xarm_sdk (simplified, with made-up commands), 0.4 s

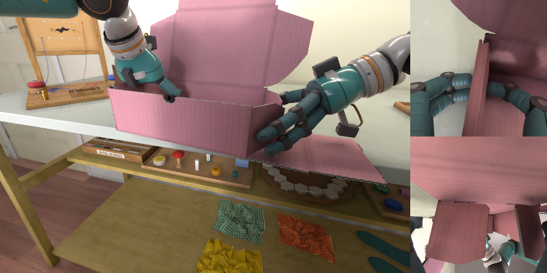R 517 28 815, -6 87 -50, -100 -7 0, 126, tips 0 -95 131, 12 97 133, -12 96 133. L 568 253 802, 53 1 -85, 2 -100 0, 17, tips 0 18 129, 12 -16 130, -12 -16 131. Base. Head 17 25. Camera 183 27 936, 86 26 -43, 29 -96 0
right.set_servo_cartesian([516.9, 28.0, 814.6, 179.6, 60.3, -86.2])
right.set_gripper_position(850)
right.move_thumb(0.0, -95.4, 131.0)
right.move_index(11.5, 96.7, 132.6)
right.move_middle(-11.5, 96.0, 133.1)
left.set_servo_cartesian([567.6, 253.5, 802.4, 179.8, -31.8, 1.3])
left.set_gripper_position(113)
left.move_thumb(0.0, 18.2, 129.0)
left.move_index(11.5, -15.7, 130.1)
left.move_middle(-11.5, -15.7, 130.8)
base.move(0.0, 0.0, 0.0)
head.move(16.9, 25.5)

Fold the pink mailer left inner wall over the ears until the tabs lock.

right.set_servo_cartesian([513.5, 27.1, 814.5, 179.6, 60.3, -86.2])
right.move_thumb(0.0, -101.7, 125.6)
right.move_index(11.5, 102.2, 128.0)
right.move_middle(-11.5, 103.0, 128.1)
left.set_servo_cartesian([573.2, 252.1, 802.3, 180.5, -36.7, 0.4])
left.set_gripper_position(2)
left.move_thumb(0.0, 15.4, 128.2)
left.move_index(11.5, -12.2, 128.9)
left.move_middle(-11.5, -9.8, 127.3)
base.move(-0.2, -0.1, 0.0)
head.move(16.8, 25.5)
